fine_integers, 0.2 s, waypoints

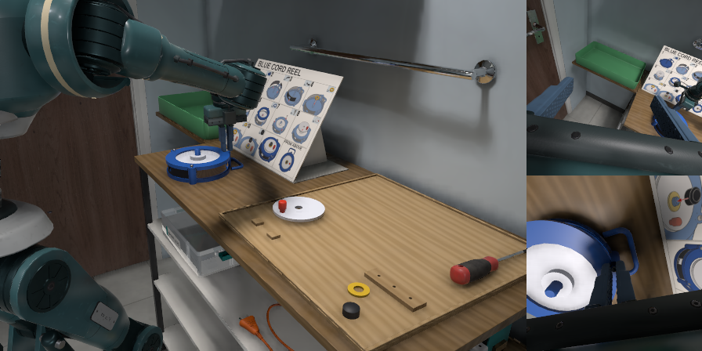R 569 -211 59, 2 0 -100, 67 -74 2, 8. L 450 265 417, 87 -31 -38, -34 -94 -1, 110. Base. Camera -541 -697 459, 88 30 -38, 32 -95 0
56891,-21065,5883,29200,11280,311,775,45046,26496,41739,24227,-4418,16356,11000,0,0,0

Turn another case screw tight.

56845,-21123,5890,31211,-3363,360,0,45017,26536,41752,24225,-4418,16356,11000,-3,1,-3
